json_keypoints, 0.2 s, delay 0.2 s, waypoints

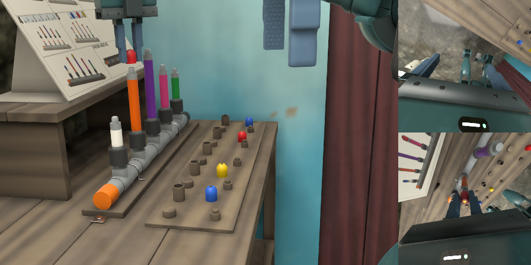R 575 -259 258, 0 0 -100, -88 -48 0, 20. L 368 224 321, 0 0 -100, 0 -100 0, 110. Base. Camera 453 629 365, -1 -96 -29, -100 2 -4
{"right": {"points": [575.0, -258.3, 377.6, 592.7, -249.1, 257.6, 557.2, -268.5, 257.7]}, "left": {"points": [367.5, 224.3, 441.2, 367.8, 159.3, 321.1, 367.7, 289.3, 321.2]}, "base": [0.0, 0.0, 0.000]}

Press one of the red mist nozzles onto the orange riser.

{"right": {"points": [574.6, -259.4, 375.6, 583.5, -255.0, 255.6, 565.9, -264.5, 255.6]}, "left": {"points": [367.7, 223.6, 441.0, 368.0, 158.5, 321.1, 367.9, 288.5, 321.0]}, "base": [-0.1, -0.2, 0.000]}
